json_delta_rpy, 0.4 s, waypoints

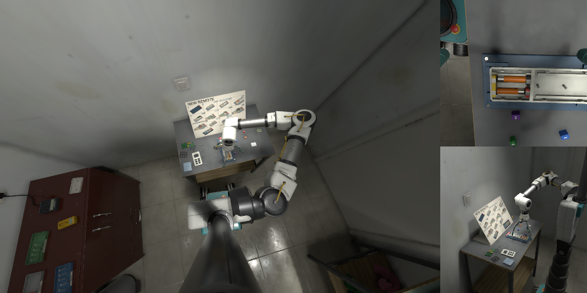R 373 -108 60, -1 0 -100, 93 -38 -1, 175, tips 0 -97 200, 83 48 200, -83 48 200. Base. Camera 47 -15 1073, 36 -5 -93, -14 -99 0

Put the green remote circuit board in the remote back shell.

{"arm": {"position": {"x": 13.1, "y": 34.4, "z": 0.0}, "rotation": {"roll": 0.1, "pitch": 0.1, "yaw": 3.2}, "grip": 0.87, "thumb": {"thumb_x": 0.0, "thumb_y": 15.8, "thumb_z": -0.8}, "index": {"index_x": -12.5, "index_y": -7.0, "index_z": -0.7}, "middle": {"middle_x": 12.5, "middle_y": -7.0, "middle_z": -0.7}}}
